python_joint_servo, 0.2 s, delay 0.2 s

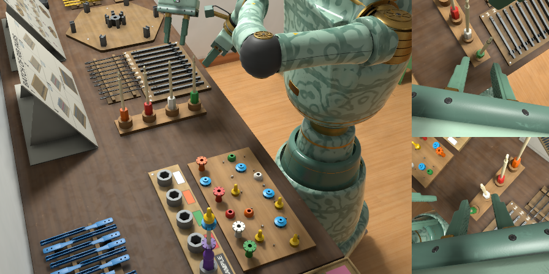R joints 65 58 -47 127 -126 92 -23, 461 -179 1007, 30 46 -84, 83 -55 -1, 36. L joints 102 4 -97 120 83 -91 -71, 379 -109 972, 42 -35 -84, -64 -77 0, 36. Torso joints 292. Base. Camera 786 991 1706, -25 -71 -66, -94 34 0
right.servo_j([1.140, 1.016, -0.825, 2.211, -2.204, 1.608, -0.403])
right.gripper.move(0.036)
left.servo_j([1.784, 0.071, -1.690, 2.098, 1.455, -1.590, -1.236])
left.gripper.move(0.036)
torso.move(0.292)
base.move(0.000, 0.000, 0.000)

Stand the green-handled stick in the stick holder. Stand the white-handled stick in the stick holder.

right.servo_j([1.138, 1.017, -0.824, 2.211, -2.203, 1.606, -0.404])
left.servo_j([1.784, 0.070, -1.690, 2.096, 1.455, -1.589, -1.237])
base.move(0.006, -0.019, 0.056)
